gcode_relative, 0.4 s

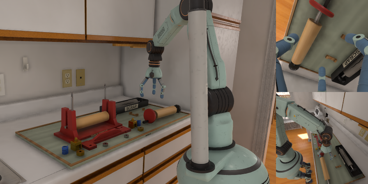R 379 -149 151, -1 2 -100, 100 1 -1, 103, tips 0 -60 147, 52 30 146, -51 30 146. Base. Camera -379 868 426, 63 -75 -21, -76 -65 4

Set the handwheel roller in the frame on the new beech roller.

G91 G1 X-15.2 Y-48.8 Z-35.3 A0.0 B0.0 C0.0 S103.6
